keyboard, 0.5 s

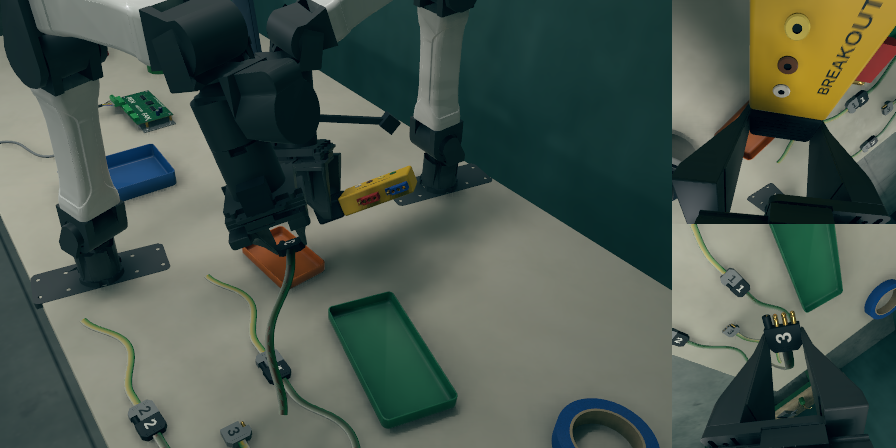R -52 454 561, 32 94 -14, 94 -30 15, 31. L -3 538 744, 7 94 -35, -22 -32 -92, 56. Camera 654, 0 61 79, 100 -1 0

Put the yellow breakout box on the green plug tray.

R> d63 r25 w62 k3 e17 l10 x10 L> a31 r23 s16 k3 e5 l5 x10
